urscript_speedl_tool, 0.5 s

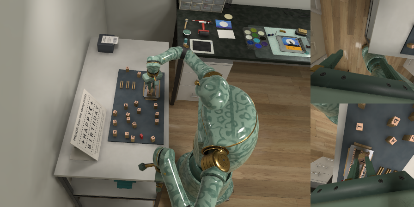R 60 1242 1035, 0 100 -1, -89 -1 -46, 19. L 98 1154 437, 0 100 1, 11 -1 99, 110. Base. Camera 2165, 5 80 59, 100 -7 0

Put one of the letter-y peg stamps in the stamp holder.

speedl(in_tool([-0.071, -0.017, 0.012, 0.00, 0.00, 0.89]), a=5) # right
rq_move(255) # right
speedl(in_tool([0.000, 0.000, 0.000, 0.00, 0.00, 0.00]), a=5) # left
rq_move(0) # left
set_base([0.000, 0.000, 0.000])
